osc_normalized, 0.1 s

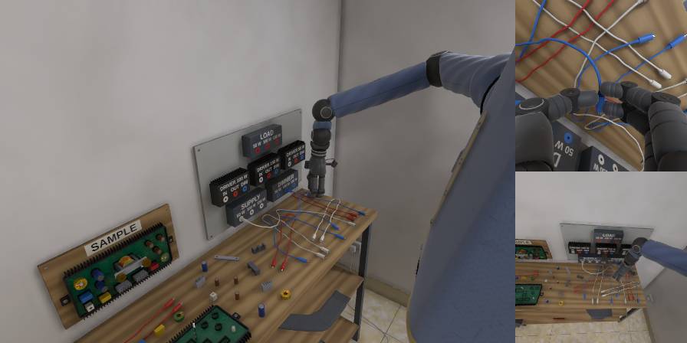R 686 -482 124, 9 5 -99, -68 73 -3, 3, tips 0 -15 159, 15 7 161, -15 13 161. Base. Camera 113 538 750, 60 -70 -40, -77 -63 -6

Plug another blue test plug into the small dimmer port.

[0.077, 0.059, -0.013, 0.005, -0.004, -0.214, 1.00, 0.000, 0.007, -0.006, 0.000, -0.004, -0.006, 0.000, 0.000, 0.000, 0.000, 0.000, 0.000]
